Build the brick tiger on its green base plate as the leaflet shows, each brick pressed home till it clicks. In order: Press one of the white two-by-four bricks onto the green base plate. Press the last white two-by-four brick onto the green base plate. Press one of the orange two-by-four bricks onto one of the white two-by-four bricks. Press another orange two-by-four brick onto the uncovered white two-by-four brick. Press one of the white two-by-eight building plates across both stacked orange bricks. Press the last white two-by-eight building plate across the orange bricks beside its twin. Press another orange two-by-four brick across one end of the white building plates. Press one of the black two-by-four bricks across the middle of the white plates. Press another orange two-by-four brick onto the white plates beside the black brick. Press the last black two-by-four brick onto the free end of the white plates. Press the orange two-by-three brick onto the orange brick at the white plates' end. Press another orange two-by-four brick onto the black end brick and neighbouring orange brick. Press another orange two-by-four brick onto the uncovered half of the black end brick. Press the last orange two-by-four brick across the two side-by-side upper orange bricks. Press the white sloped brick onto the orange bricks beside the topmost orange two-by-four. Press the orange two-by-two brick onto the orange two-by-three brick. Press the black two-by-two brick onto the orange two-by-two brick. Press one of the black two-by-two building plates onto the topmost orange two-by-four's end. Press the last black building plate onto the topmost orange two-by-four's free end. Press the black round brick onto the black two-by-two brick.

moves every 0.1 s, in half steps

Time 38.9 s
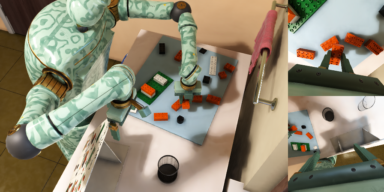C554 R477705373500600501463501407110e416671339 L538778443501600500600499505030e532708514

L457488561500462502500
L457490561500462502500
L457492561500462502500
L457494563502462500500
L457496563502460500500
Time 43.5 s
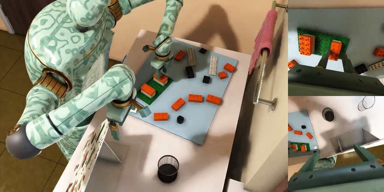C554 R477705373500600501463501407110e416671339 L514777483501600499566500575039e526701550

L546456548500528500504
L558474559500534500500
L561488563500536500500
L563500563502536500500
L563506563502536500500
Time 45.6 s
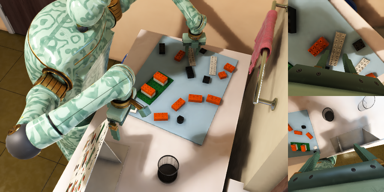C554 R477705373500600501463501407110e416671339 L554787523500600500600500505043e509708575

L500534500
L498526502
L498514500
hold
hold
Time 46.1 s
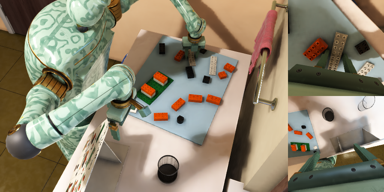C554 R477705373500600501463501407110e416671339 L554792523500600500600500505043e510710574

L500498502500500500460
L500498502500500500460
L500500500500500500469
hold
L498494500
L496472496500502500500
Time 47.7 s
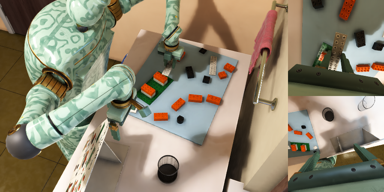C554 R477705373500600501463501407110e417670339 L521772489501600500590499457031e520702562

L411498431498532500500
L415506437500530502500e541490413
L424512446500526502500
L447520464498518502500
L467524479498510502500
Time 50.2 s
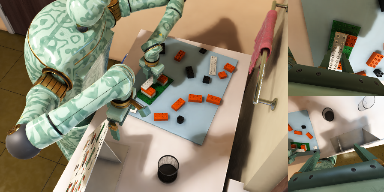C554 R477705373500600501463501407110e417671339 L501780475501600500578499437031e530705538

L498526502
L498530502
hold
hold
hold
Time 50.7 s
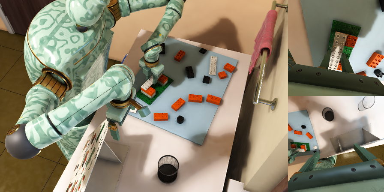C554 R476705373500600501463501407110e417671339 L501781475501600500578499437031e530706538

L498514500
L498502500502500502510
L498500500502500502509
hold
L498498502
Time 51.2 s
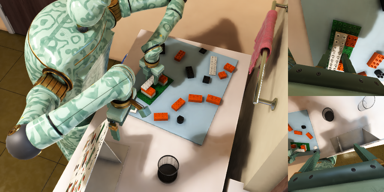C554 R477705373500600501463501407110e416671339 L501781474500600500578500437040e530706537

L502494502
L512478505500498500500
L525462510500496500500
L554464522500490500500
L584476533500484500497
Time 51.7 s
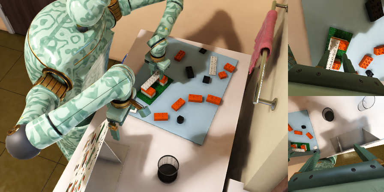C554 R477705373500600501463501407110e416671339 L510774478500600500581500441038e528702544

L597488540500482500500
L601496542500482498500
L601500540500482498500
L601504540500482498500
L601508542500482498500
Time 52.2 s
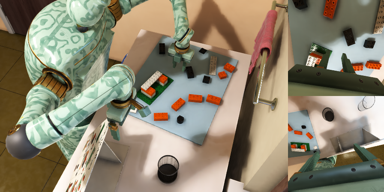C554 R477705373500600501463501407110e416671339 L537773489500600500590500456037e522703558

L603510542500480498500
L603510540500480498500
L601512540500482498500
L601516540502482498500
L599518538502482498500
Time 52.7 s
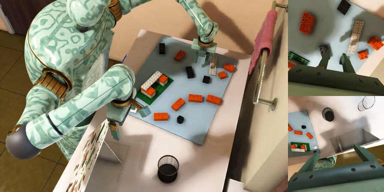C554 R477705373500600501463501407110e416671339 L565777501499600500596501472037e522706558

L592520535500484498500
L582522530500486498500
L559524521500490498500
L533524511500494498500
L514516505
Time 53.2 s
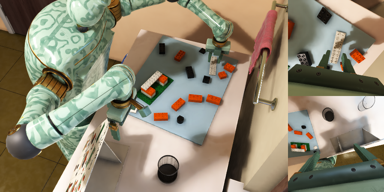C554 R477705373500600501463501407110e416671339 L581783507499600500598501482037e526711551

L504506502e502496496
hold
hold
L498510500
L498520500
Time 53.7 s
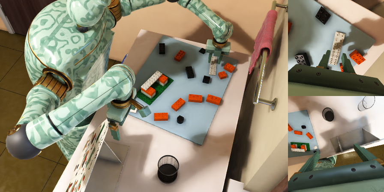C554 R477705373500600501463501407110e417671339 L581785507500600500598500482037e526710550

L498526500
L500522500
L500516502
L500510500500502498500
L498504500
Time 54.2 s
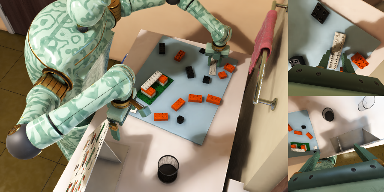C554 R477705373500600501463501407110e417671339 L581790507500600500598500481037e526713549

L498500500500500500500
hold
L500500500500500500463
hold
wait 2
L498496500
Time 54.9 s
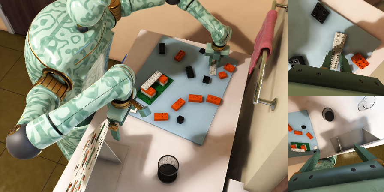C554 R477705373500600501463501407110e417671339 L581790507500600500598500481025e526713549

L492476497
L481454490500504500500
L456446477500510500500
L429452464500514500500
L413464457500516502500
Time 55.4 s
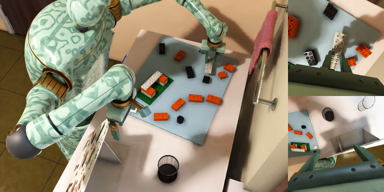C554 R477705373500600501463501407110e417671339 L572780502501600500597499475025e524708554

L407472453500518502500
L406478451500518502500e498480502
L404482450500518502500
L402484450500518502500
L402488450500518502500
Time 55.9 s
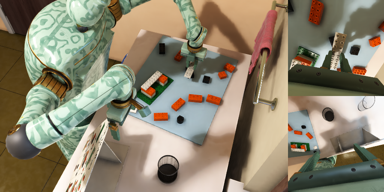C554 R477705373500600501463501407110e417671339 L544774488501600500591499458025e523703555

L402490450500520502500
L404492450500520502500
L404494450500518502500
L404496450500518502500
L409500453500518502500
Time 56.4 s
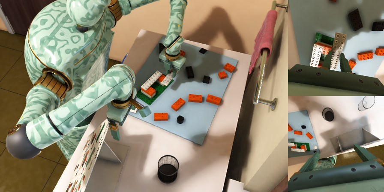C554 R477705373500600501463501407110e417671339 L521772476501600500583499444025e527701546

L421506460500516500500
L444514472500510500500
L465518483498506502500
L485512493498504502500
L494504498
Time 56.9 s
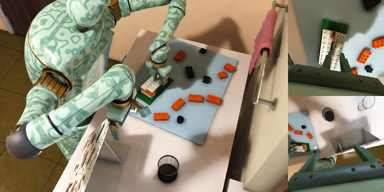C554 R477705373500600501463501407110e417671339 L508775469501600500577499437025e530702535

hold
hold
L496504502
L494510506500500498500
L494510506
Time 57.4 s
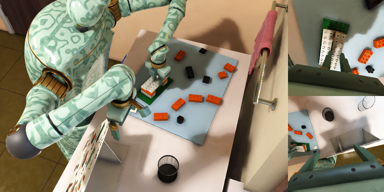C554 R477705373500600501463501407110e416671339 L508777469501600500577499437025e530703535

L496506502
hold
L500502500
hold
L500502502
hold
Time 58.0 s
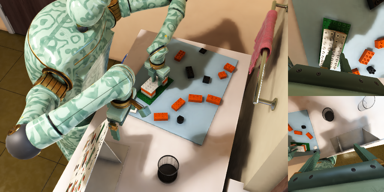C554 R477705373500600501463501407110e416671339 L507778469501600500577499437025e530704535

L498502502
hold
L498502500
hold
L500504502
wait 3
L500502500
L500500500
L500496500
L498494500
L498494500
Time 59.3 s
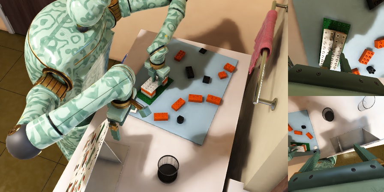C554 R477705373500600501463501407110e417671339 L507777469501600500577499437025e531703535

hold
hold
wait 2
L502500502
L502502502
L498504502
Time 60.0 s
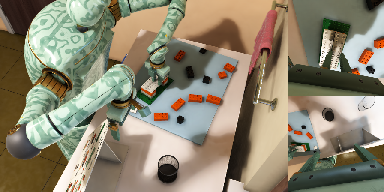C554 R477705373500600501463501407110e416671339 L507777469501600500577499437025e530703535

L498504500
L500502500
hold
L500502502500498500500
hold
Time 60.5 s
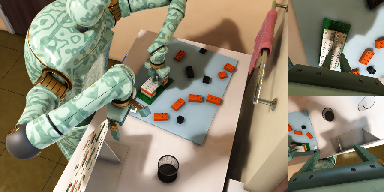C554 R477705373500600501463501407110e416671339 L507778469501600500578499437025e530704535

L498502502500500500500
L498502500
hold
hold
hold
L500504500
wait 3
L500500500
L500500500500500500510
L500498500500500500507
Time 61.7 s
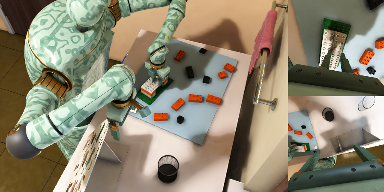C554 R477705373500600501463501407110e417671339 L507778469501600500578499437033e531704535

hold
hold
L498498500
L498490500
L498482500
L500486500
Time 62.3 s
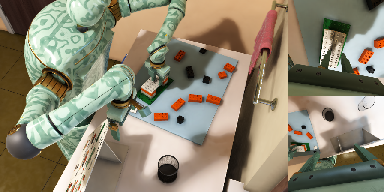C554 R477705373500600501463501407110e416671339 L507776469501600500578499437032e530703535

L502492500
hold
hold
L498500502500500500468
hold
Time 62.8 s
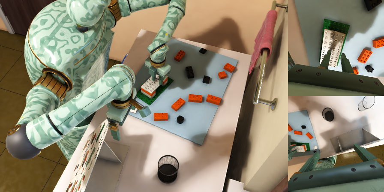C554 R477705373500600501463501407110e417671339 L507775469501600500578499437028e530702535

hold
hold
hold
L500506500
L500514500
L498518500
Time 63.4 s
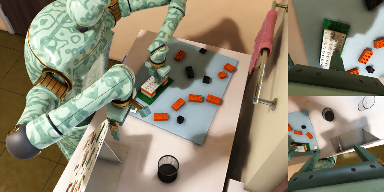C554 R477705373500600501463501407110e416671339 L507777469501600500578499437000e530704535

L498520500
L498524500
L498534502
L498530502
hold
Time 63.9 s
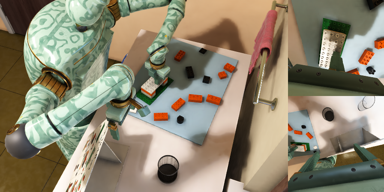C554 R476705373500600501463501407110e417671339 L507778469501600500577499437000e530704535

hold
hold
L498514500
L502500500
L514486497500498500500
L533476490500494498500
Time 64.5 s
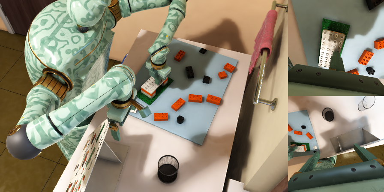C554 R477705373500600501463501407110e417671339 L509777469501600500578500437000e531703535

L559478485500492500500
L582488478500490500540
L594498477500488500540
L596502475498486500540
L598502475498486500540
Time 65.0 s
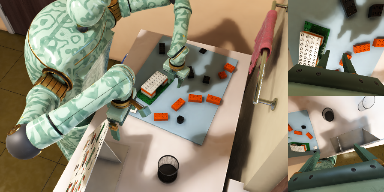C554 R477705373500600501463501407110e416671339 L530774464500600500584500446040e531703534

L598504475500488498536
L598508473500488498500e507508458
L598510473500486498500e506510454
L598510475500486498500e504516450
L594514475498488498500e502522444
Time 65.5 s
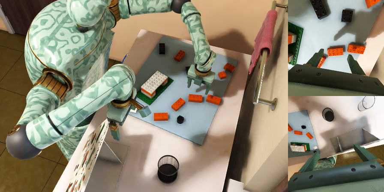C554 R477705373500600501463501407110e416671339 L557776457499600501590501456076e532706523

L586518477498488498500
L574520480500490498500
L551522486500494496500
L529522492500496496500
L512514497
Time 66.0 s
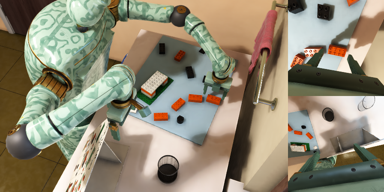C554 R477705373500600501463501407110e416671339 L573782453500600500593501463076e531713510

hold
hold
hold
L498512498
L498524498
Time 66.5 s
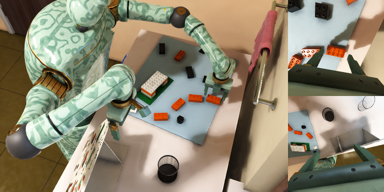C554 R477705373500600501463501407110e416671339 L574784453500600500593500464076e531714509

L498526498
L500520500498500500500
L498516500
L498514502
hold
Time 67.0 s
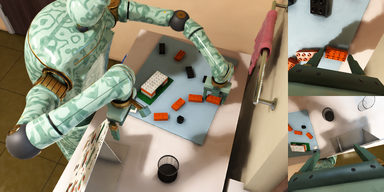C554 R477705373500600501463501407110e416671339 L574790452500600500593500464076e531717508

L500500500
L500498500500500500460
L500498500500502500460
L500498500500500500460
L500498500500500500490
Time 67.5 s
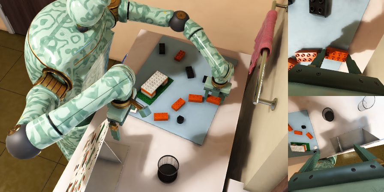C554 R477705373500600501463501407110e416671339 L574790452500600500593500463062e531718508

L498494502500500500490
L494476502500500500490
L488454505500502500500
L463442517500506500500
L437444531500508500500e507450571
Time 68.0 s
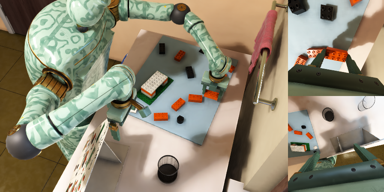C554 R477705373500600501463501407110e416671339 L569780455501600500592499461062e532712514

L417456540500510502500
L406470545502512502500
L402480547502514502500
L402486547502514502500
L402490547502514502500
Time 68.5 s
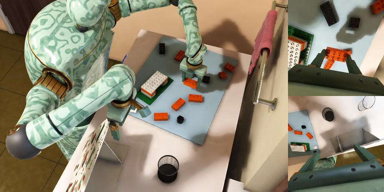C554 R477705373500600501463501407110e416671339 L541773467502600500586498449062e530703537

L400492546500514504500
L400494546500514504500
L402496545502514502500
L411498541502512500500
L421500538502510502500e490492527
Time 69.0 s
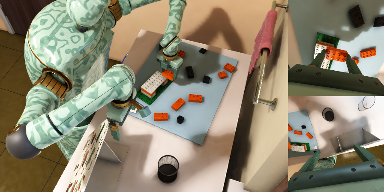C554 R477705373500600501463501407110e416671339 L519772478502600500580498440062e527702547

L440502529502508502500
L456504519500506502500
L477502510500504502500
hold
hold
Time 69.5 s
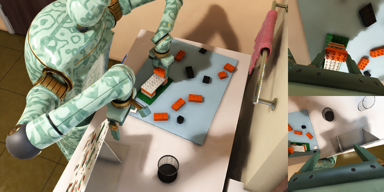C554 R477705373500600501463501407110e417671339 L512773481500600500578500437062e526702550

hold
L498508500
L498516502500498498500
L498516502
L498508500
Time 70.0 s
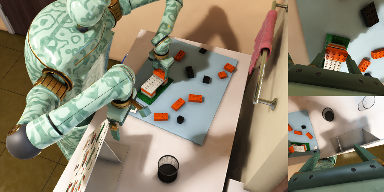C554 R477705373500600501463501407110e417671339 L512776481501600500578499438062e526703550

L498504500
hold
L500500500
L502500500
hold
L500500502
